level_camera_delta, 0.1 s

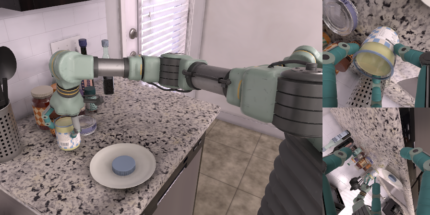R 293 429 875, -76 60 24, 3 40 -92, 93, tips 0 -55 146, 47 27 147, -47 27 147. L -283 482 692, -23 94 24, 65 34 -68, 66, tips 0 41 146, 36 -20 146, -35 -20 146. Camera 590, 2 51 86, 100 -3 0

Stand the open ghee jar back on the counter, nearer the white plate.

R501500500500500500499t500499500i500500500m500500500 L494517498500495501485t500484496i480511494m519511494
